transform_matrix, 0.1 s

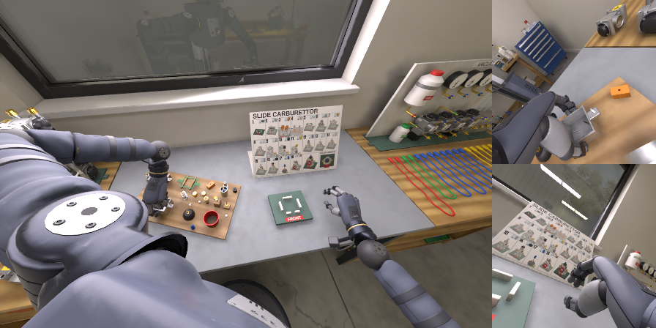R 561 -48 71, 52 49 -70, 64 32 70, 23, tips 15 28 125, 24 66 125, 6 65 125, -10 40 66, -21 40 59. L 201 496 44, 0 0 -100, 94 34 0, 55, tips 15 -10 125, 24 -80 126, 6 -81 125, -10 -40 66, -21 -40 59. Base. Head 32 48. Camera 117 42 632, 56 36 -74, 54 -84 0
right matrix: -0.563 0.642 0.521 0.561 0.812 0.315 0.490 -0.048 0.151 0.699 -0.699 0.071; gripper: 0.023; thumb: 0.015 0.028 0.125; index: 0.024 0.066 0.125; middle: 0.006 0.065 0.125; ring: -0.010 0.040 0.066; little: -0.021 0.040 0.059
left matrix: -0.341 0.940 0.003 0.201 0.940 0.341 -0.003 0.496 -0.004 0.002 -1.000 0.044; gripper: 0.055; thumb: 0.015 -0.010 0.125; index: 0.024 -0.080 0.126; middle: 0.006 -0.081 0.125; ring: -0.010 -0.040 0.066; little: -0.021 -0.040 0.059
base: 0.000 0.000 0.000
head: 0.566 0.838

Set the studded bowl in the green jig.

right middle: 0.006 0.066 0.125
left matrix: -0.341 0.940 0.003 0.202 0.940 0.341 -0.003 0.496 -0.004 0.002 -1.000 0.044; gripper: 0.039; thumb: 0.015 -0.014 0.125; index: 0.024 -0.077 0.125; middle: 0.007 -0.077 0.125
